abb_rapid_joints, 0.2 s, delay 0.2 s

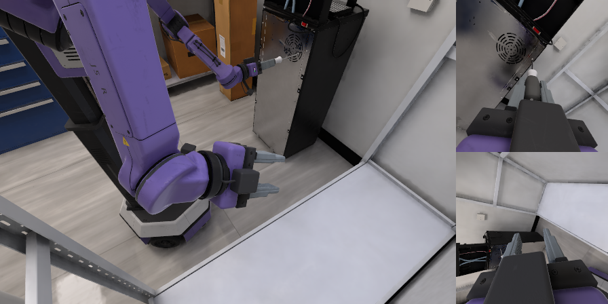R joints 145 25 -45 123 -100 76 57, 439 -445 981, 81 31 -50, -21 -64 -74, 47. L joints 21 30 117 87 -87 94 -73, 572 229 838, 89 46 -1, 41 -79 47, 29. Torso joints 785. Base. Camera 354 -671 1312, 2 65 -76, 100 -6 -3
T_ROB_R: MoveAbsJ [145.2,25.0,-44.7,123.3,-99.9,75.7,57.0], vmax, fine, tool0;
T_ROB_R: g_MoveTo 47.0;
T_ROB_L: MoveAbsJ [21.4,30.1,116.8,87.3,-87.2,94.4,-73.4], vmax, fine, tool0;
T_ROB_L: g_MoveTo 29.3;
Set_torso [785.1];
Set_base [0.0,0.0,0.0];

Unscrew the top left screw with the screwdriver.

T_ROB_R: MoveAbsJ [145.3,25.0,-44.9,123.3,-100.0,75.8,57.0], vmax, fine, tool0;
T_ROB_L: MoveAbsJ [19.9,30.5,114.0,91.9,-90.2,95.4,-105.5], vmax, fine, tool0;
T_ROB_L: g_MoveTo 19.7;
Set_base [-0.1,0.1,0.0];
